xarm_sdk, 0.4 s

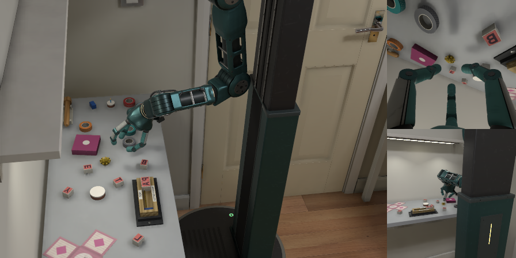R 390 -2 93, 57 0 -82, 5 100 3, 48, tips 0 -33 152, 28 16 152, -28 16 152. Base. Camera 422 1397 1258, -15 -77 -62, -99 17 3
arm.set_servo_cartesian([389.8, -1.9, 93.5, 177.6, 34.5, 175.8])
arm.set_gripper_position(276)
arm.move_thumb(0.0, -32.7, 152.1)
arm.move_index(27.9, 16.1, 152.2)
arm.move_middle(-27.8, 16.1, 152.1)
base.move(0.0, 0.0, 0.0)

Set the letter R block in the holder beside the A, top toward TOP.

arm.set_servo_cartesian([361.0, -73.5, 93.4, 161.1, 30.1, 130.9])
arm.set_gripper_position(278)
arm.move_thumb(0.0, -33.4, 152.0)
arm.move_index(27.6, 16.3, 152.3)
arm.move_middle(-27.9, 16.1, 152.1)
